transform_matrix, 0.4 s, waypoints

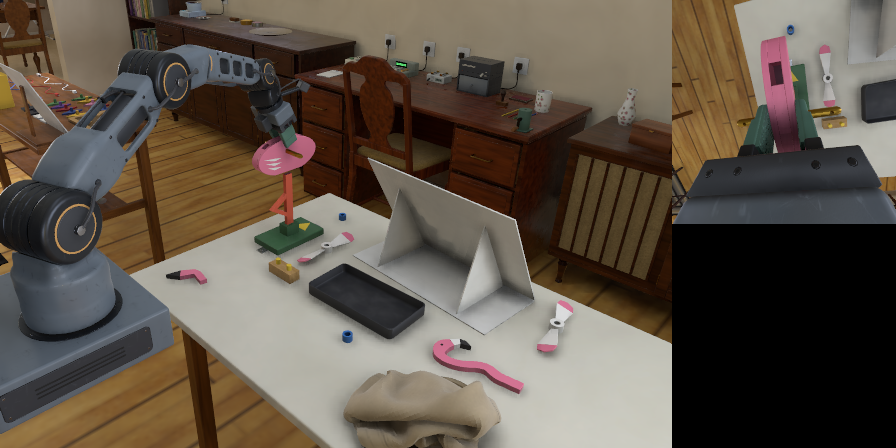R 706 216 1070, 42 0 -91, 0 -100 0, 29. Base. Camera -167 -838 1556, 62 62 -47, 71 -71 1
matrix: 0.908 -0.002 0.420 0.706 -0.004 -1.000 0.004 0.216 0.420 -0.005 -0.908 1.070; gripper: 0.029
base: 0.000 0.000 0.000

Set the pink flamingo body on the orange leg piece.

matrix: 0.908 -0.003 0.419 0.705 -0.004 -1.000 0.003 0.209 0.419 -0.004 -0.908 1.069; gripper: 0.000
base: 0.000 0.000 0.001
